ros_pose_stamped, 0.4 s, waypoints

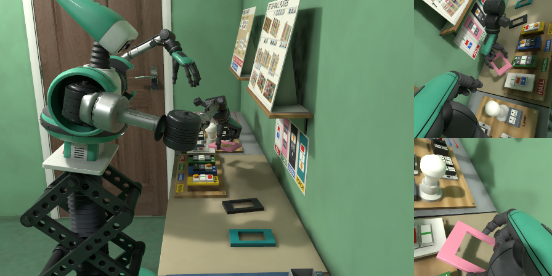R 487 145 96, -7 15 -99, 66 75 7, 45, tips 15 6 124, 15 87 125, 6 45 64, -10 41 57, -22 41 52. L 320 369 302, 2 0 -100, -71 70 -1, 96, tips 15 12 123, 21 -106 124, 4 -106 125, -13 -107 122, -28 -104 102. Base. Camera 369 -1270 546, 3 96 -29, 100 -3 0
right_pose: {position: {x: 0.4870, y: 0.1454, z: 0.0960}, orientation: {x: -0.351, y: -0.933, z: -0.058, w: 0.062}}
right_gripper: {position: 0.0447}
right_thumb: {thumb_x: 0.0148, thumb_y: 0.0059, thumb_z: 0.1241}
right_index: {index_x: 0.0150, index_y: 0.0865, index_z: 0.1251}
right_middle: {middle_x: 0.0064, middle_y: 0.0446, middle_z: 0.0642}
right_ring: {ring_x: -0.0104, ring_y: 0.0414, ring_z: 0.0574}
right_little: {little_x: -0.0218, little_y: 0.0414, little_z: 0.0520}
left_pose: {position: {x: 0.3197, y: 0.3688, z: 0.3019}, orientation: {x: -0.386, y: 0.923, z: -0.002, w: 0.010}}
left_gripper: {position: 0.0960}
left_thumb: {thumb_x: 0.0150, thumb_y: 0.0120, thumb_z: 0.1231}
left_index: {index_x: 0.0211, index_y: -0.1057, index_z: 0.1242}
left_middle: {middle_x: 0.0040, middle_y: -0.1062, middle_z: 0.1253}
left_ring: {ring_x: -0.0125, ring_y: -0.1069, ring_z: 0.1215}
left_little: {little_x: -0.0281, little_y: -0.1044, little_z: 0.1022}
base: {forward: 0.0000, left: 0.0000, turn_left: 0.000}

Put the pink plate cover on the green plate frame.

right_pose: {position: {x: 0.4055, y: 0.1147, z: 0.0895}, orientation: {x: -0.047, y: -0.995, z: -0.060, w: 0.065}}
right_gripper: {position: 0.0295}
right_thumb: {thumb_x: 0.0153, thumb_y: 0.0143, thumb_z: 0.1241}
right_index: {index_x: 0.0150, index_y: 0.0781, index_z: 0.1250}
right_middle: {middle_x: 0.0064, middle_y: 0.0447, middle_z: 0.0642}
right_ring: {ring_x: -0.0106, ring_y: 0.0415, ring_z: 0.0574}
right_little: {little_x: -0.0211, little_y: 0.0406, little_z: 0.0525}
left_pose: {position: {x: 0.3199, y: 0.3689, z: 0.3023}, orientation: {x: -0.385, y: 0.923, z: -0.002, w: 0.010}}
base: {forward: 0.0001, left: 0.0000, turn_left: 0.000}
